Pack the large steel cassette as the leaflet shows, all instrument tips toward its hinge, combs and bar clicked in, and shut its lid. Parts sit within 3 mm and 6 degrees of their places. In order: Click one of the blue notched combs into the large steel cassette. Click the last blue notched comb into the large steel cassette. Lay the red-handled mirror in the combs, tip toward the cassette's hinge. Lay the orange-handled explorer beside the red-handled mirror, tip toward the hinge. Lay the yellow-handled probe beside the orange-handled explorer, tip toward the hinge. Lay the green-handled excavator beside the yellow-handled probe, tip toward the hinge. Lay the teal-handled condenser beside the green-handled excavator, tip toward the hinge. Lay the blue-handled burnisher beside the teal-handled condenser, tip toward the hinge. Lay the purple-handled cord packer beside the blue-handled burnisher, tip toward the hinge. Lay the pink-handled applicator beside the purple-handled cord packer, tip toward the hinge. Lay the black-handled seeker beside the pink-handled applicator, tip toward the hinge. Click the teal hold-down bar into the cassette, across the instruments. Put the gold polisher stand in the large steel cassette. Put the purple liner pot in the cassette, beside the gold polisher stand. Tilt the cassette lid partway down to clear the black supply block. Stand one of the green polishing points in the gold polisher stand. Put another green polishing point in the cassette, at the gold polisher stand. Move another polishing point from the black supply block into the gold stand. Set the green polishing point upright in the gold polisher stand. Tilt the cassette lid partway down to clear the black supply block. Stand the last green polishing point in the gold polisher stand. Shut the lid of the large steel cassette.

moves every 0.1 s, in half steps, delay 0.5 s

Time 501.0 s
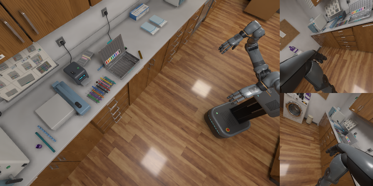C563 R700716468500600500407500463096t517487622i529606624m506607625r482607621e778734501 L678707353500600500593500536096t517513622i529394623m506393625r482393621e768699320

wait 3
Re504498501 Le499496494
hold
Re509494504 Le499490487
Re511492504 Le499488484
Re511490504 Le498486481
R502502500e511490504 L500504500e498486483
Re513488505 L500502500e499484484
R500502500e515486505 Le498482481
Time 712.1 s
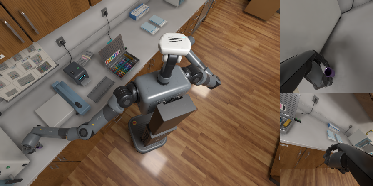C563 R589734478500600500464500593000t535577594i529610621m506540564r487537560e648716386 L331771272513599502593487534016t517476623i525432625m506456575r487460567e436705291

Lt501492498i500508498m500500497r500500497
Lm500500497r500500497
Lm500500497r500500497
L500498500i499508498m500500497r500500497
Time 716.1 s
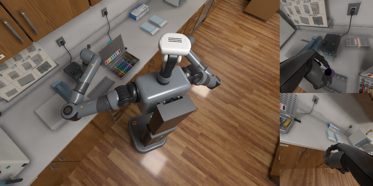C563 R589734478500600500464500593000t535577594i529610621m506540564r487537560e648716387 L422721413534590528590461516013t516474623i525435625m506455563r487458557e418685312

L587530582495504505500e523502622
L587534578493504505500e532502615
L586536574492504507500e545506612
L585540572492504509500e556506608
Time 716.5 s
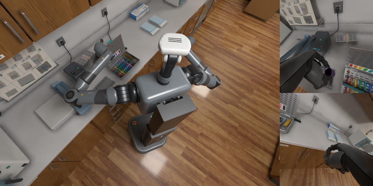C563 R589734478500600500464500593000t535577594i529610621m506540564r487537560e648716387 L439725430533591525592463515014t517475623i525435625m506455563r486457556e415688335

L585546572492504509500e564494604
L585548570492506509500e573498596
L588552566490506508500e588514586
L589558562490504508500t500492499e600518579
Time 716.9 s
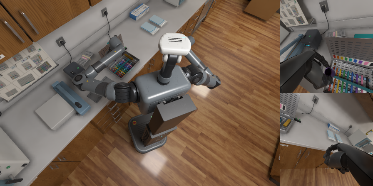C563 R589734478500600500464500593000t535577594i529610621m506540564r487537560e648716387 L458732448530594518594468514014t517475623i525435625m506455563r486457556e420690362

L588564556490504510500e610516571
L584568549490506510500e612514557
L572568536492506507500
L558562523495504505500
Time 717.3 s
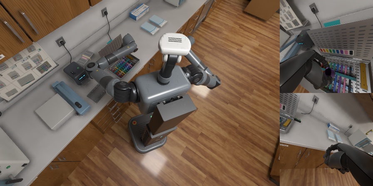C563 R589734478500600500464500593000t535577594i529610621m506540564r487537560e648716387 L476742463523597510596476513014t517475623i525435625m506455563r486457556e434690385

L541548511
L524534501500500500500
L509520498
L502508498
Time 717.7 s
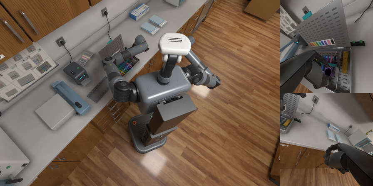C563 R589734478500600500464500593000t535577594i529610621m506540564r487537560e648716387 L495756474515599500598485511014t516474624i525435625m506455563r486457556e458693401

hold
hold
hold
L498512500
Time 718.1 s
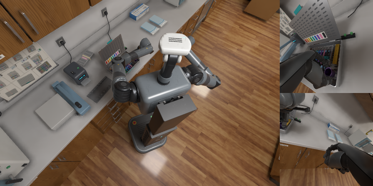C563 R589734478500600500464500593000t535577594i529610621m506540564r487537560e648716387 L502765476513599498599487510014t516474624i525435625m506455563r486457556e472696405

L498522500
L498522500
L498516500t502494499i499506499
L498510500t501498500i500502500
Lt500501500i500499500
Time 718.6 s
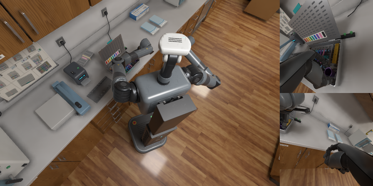C563 R589734478500600500464500593000t535577594i529610621m506540564r487537560e648716387 L503766476513599498599487510014t516474624i525435625m506455563r486457556e473697404

L498500500t500501500
Lt500502500i500498500
Lt500502500i500497500
Lt500504500i500496500
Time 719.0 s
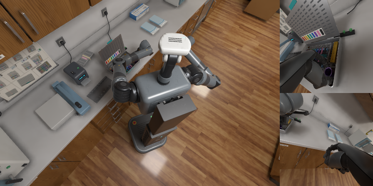C563 R589734478500600500464500593000t535577594i529610621m506540564r487537560e648716387 L502770476513599498599487510014t516475624i525434625m506455563r486457556e474699404

hold
Lt500501500m500500502r500501502
Li500499500m500501505r500502504
hold
L500498500t501500500m500501505r500501505
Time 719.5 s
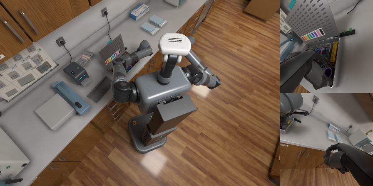C563 R589734478500600500464500593000t535577594i529610621m506540564r487537560e648716387 L502771476513599498599487510018t516477624i525432625m506455563r486457556e474699404

L500484500m500500505r500501505
L500470500502502500500t501496500i500504500m500500507r500501506
L497458493502514500500t500494500i499506500e463478500
L495448487500528500500
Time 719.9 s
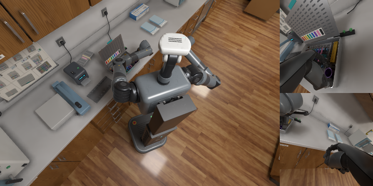C563 R589734478500600500464500593000t535577594i529610621m506540564r487537560e648716387 L502771476513599498599487510021t516479624i526429625m506455565r487458558e474699404

L490438479500540502500t500498499i500503499
L489432477501550504500t500494498i499506498m500500498r500500499
L487428475503554505500t500499500i500501500m500500501r500500501
L490426471505554507500i500499501m500500501
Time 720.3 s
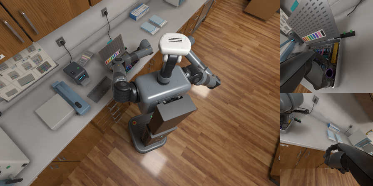C563 R589734478500600500464500593000t535577594i529610621m506540564r487537560e648716387 L502767476513599499599487509020t517479624i526429625m506456572r487460564e472698404

L492422470506552510500m500500501e437448478
L496420471506550511500
L497416469507548514500
L499416469512546513500
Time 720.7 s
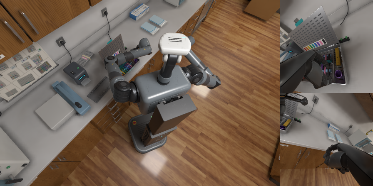C563 R589734478500600500464500593000t535577594i529610621m506540564r487537560e648716386 L500754472511599497597489481011t517473623i525436624m506456575r487460566e459691402

L500422469512538513500
L502438472510528510500e474462480
L501456478509518508500
L498476483505510505500
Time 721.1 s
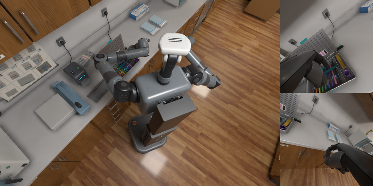C563 R589734478500600500464500593000t535577594i529610621m506540564r487537560e648716387 L498737466503600499583497444011t517473624i525435625m506456575r487460567e445681397

L498492491
L498498498
hold
hold
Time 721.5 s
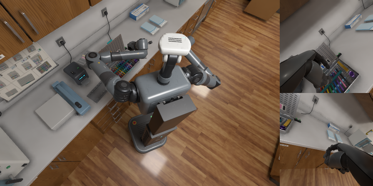C563 R589734478500600500464500593000t535577594i529610621m506540564r487537560e648716387 L498721460494599508563510423011t517473624i525435625m506456575r487460567e436672392

B500500498
B500500492
B500500481
B500500470
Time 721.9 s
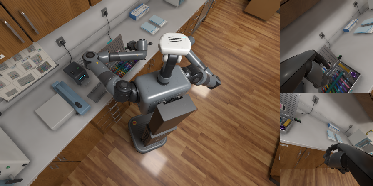C563 R589734478500600500464500593000t535577594i529610621m506540564r487537560e648716386 L497717457492599511559513420011t517473624i525435625m506456575r487460567e434670390

R504500499 L504500501 B500500461
B500500454
B500500446
B500500439
R500500498 L502500498 B500500433
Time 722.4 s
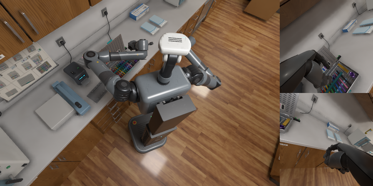C563 R592734477500600500466500594000t535577594i529610621m506540564r487537560e649716384 L500718459493599511557513419011t517473624i525435625m506456575r487460567e436670392

R502500498 B500500429
B500500423
B500500419
L500498500 B500500418
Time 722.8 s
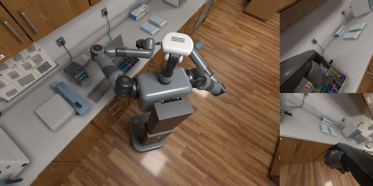C563 R611734469500600500479500598000t535577594i529610621m506540564r487537560e654716369 L517718464494599512546513412011t517473624i525435625m506456575r487460567e444670407

B500500419
B500500419
B500500420
B500500423
